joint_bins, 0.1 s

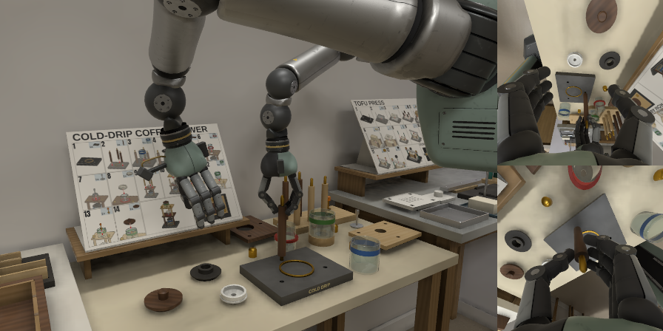R joints 105 4 -116 96 -65 16 -36, 467 15 169, -6 -3 -100, -79 -61 7, 18, tips 0 -17 144, 23 14 146, 0 19 147, -23 14 146. L joints 113 50 -123 100 -65 25 -62, 519 265 222, -10 -24 -97, 93 -38 0, 90, tips 0 55 145, 23 -53 147, 0 -53 147, -23 -53 147. Torso joints 802. Base. Camera -13 815 466, 58 -79 -20, -81 -59 -1

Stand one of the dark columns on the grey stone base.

127 128 128 127 128 127 128 7 128 128 128 128 128 128 128 128 128 128 128 128 128 128 128 128 128 128 128 182 128 128 128 128 128 128 128 128 128 128 128 128 128 128 128 128
